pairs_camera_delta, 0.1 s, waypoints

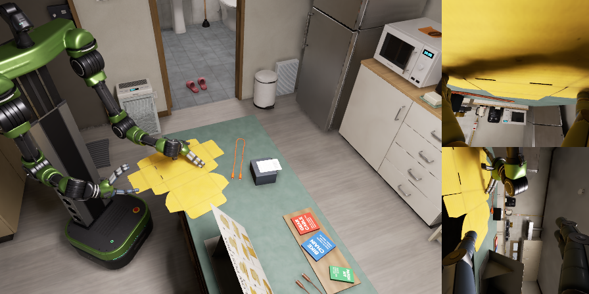R -416 149 1389, 88 -38 29, -15 -79 -59, 126, tips 0 -75 146, 12 74 147, -12 74 147. L -138 43 1719, 63 34 70, -43 -59 68, 126, tips 0 103 127, 12 -101 129, -12 -103 128. Base. Camera 2064, -2 -72 -69

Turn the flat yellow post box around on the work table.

R: position x=+2 y=+0 z=+1 rotation rx=-0.1 ry=-0.3 rz=+0.2 thumb thumb_x=+0 thumb_y=+0 thumb_z=+0 index index_x=+0 index_y=+0 index_z=+0 middle middle_x=+0 middle_y=+0 middle_z=+0 | L: position x=+5 y=-6 z=-6 rotation rx=-0.1 ry=+7.5 rz=+8.1 thumb thumb_x=+0 thumb_y=+0 thumb_z=+0 index index_x=+0 index_y=+1 index_z=+1 middle middle_x=+0 middle_y=+0 middle_z=+0 | base forward=+0 left=+0 turn_left=+0.0
